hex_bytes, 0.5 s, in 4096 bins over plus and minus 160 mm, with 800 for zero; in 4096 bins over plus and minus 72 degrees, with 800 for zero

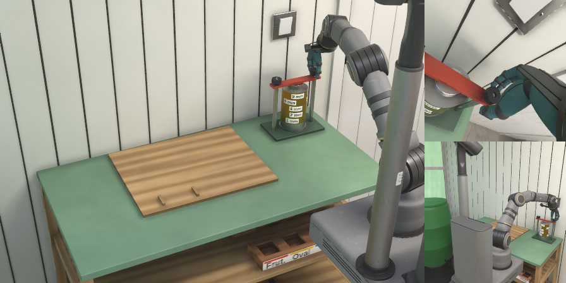R 317 902 1858, 1 100 -2, -19 2 98, 41, tips 12 13 104, 18 66 106, 3 66 106. Base. Camera 1096, 0 53 85, 100 1 0

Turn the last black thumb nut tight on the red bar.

7FE8017F87F77F53047C0800800800800800800800800800800800800
